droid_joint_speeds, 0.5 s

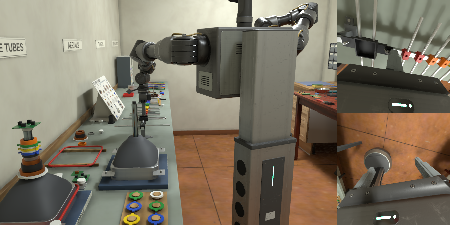R joints 136 52 -128 132 -73 20 156, 399 -357 312, 0 -1 -100, 11 -99 1, 110. L joints 91 14 -123 49 -65 21 20, 664 261 103, 0 1 -100, 94 -34 0, 0. Torso joints 756. Base. Camera -1027 755 516, 91 -35 -23, -36 -93 -2

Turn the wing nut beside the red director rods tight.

[0.00, 0.00, 0.00, 0.00, 0.00, 0.00, 0.01, 0.00, 0.03, 0.20, 0.14, 0.46, -0.02, -0.25, 0.20, 1.00, 0.000, 0.000, 0.000, 0.000]
